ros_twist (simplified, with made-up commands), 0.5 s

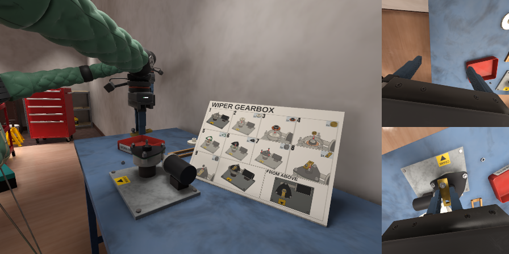R 635 -310 1038, 0 0 -100, -9 100 0, 21. L 809 275 1124, 0 0 -100, 0 -100 0, 110. Camera 518 -903 1183, 44 87 -22, 90 -44 3

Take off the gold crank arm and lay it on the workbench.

right_twist: {linear: {x: 0.026, y: -0.193, z: -0.005}, angular: {x: 0.00, y: 0.00, z: -0.49}}
right_gripper: {position: 0.011}
left_twist: {linear: {x: 0.000, y: -0.001, z: 0.000}, angular: {x: 0.00, y: 0.00, z: 0.00}}
left_gripper: {position: 0.110}
